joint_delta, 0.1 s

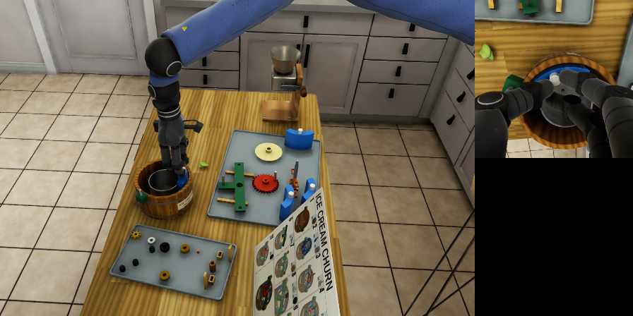R joints 100 23 -120 73 -69 20 50, 911 -193 126, -7 2 -100, 0 100 2, 0, tips 0 -11 175, 15 15 178, -15 0 173. Torso joints 870. Base. Camera 581 627 947, 14 -73 -67, -98 -20 1

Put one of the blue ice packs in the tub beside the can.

R496496499493499502498500t500515493i500478490m500496497 B500500500
